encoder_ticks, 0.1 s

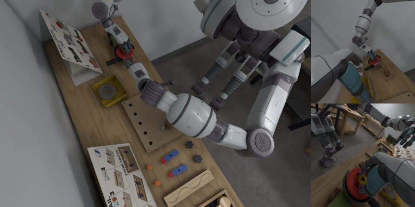R joints 18 128 -18 101 -11 65 65, 537 -522 975, 0 1 -100, -2 100 1, 31, tips 19 30 153, 34 82 155, 8 82 154. L joints 121 19 -76 91 121 -55 -35, 659 -239 1103, -9 -34 -93, 17 92 -36, 119, tips 21 14 151, 30 -130 153, 6 -130 154. Torso joints 359. Base. Camera 925 154 1868, -28 -27 -92, -72 69 1
2256,3503,1845,3198,1927,2788,2787,31,19,30,153,34,82,155,8,82,154,3428,2263,1188,3079,3425,1425,1646,119,21,14,151,30,-130,153,6,-130,154,359,0,0,2048

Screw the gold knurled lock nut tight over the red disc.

2344,3520,1740,3265,2011,2620,2916,32,19,29,153,34,83,155,8,83,154,3428,2262,1187,3077,3425,1424,1645,119,22,14,152,30,-131,153,6,-130,154,359,0,0,2048
